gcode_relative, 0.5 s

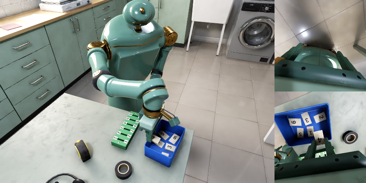R 748 -232 809, -1 -1 -100, 57 -82 1, 27. L 347 31 477, 0 0 -100, 0 -100 0, 110. Camera 1109 -470 1349, -71 36 -61, 47 88 -2

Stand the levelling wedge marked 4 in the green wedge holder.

T1 G91 G1 X-28.5 Y-2.7 Z15.1 A-10.9 B14.6 C19.3 S21.5
